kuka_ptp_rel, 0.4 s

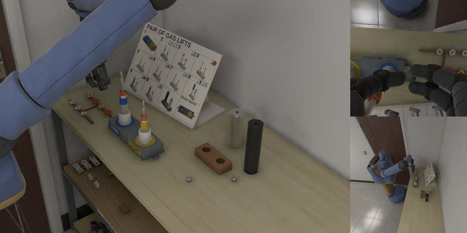R joints 126 17 -108 123 -64 24 109, 559 49 187, 0 1 -100, 5 100 1, 5, tips 0 -17 158, 15 11 160, -15 11 160. Torso joints 552. Base. Camera -179 -1323 1114, 51 64 -57, 78 -62 0

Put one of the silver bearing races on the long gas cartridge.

PTP_REL {A1 5.72, A2 4.40, A3 -0.57, A4 -4.17, A5 -3.60, A6 7.57, A7 -8.83}
GRIP(2.8)
SET_torso({t1 -1.9})
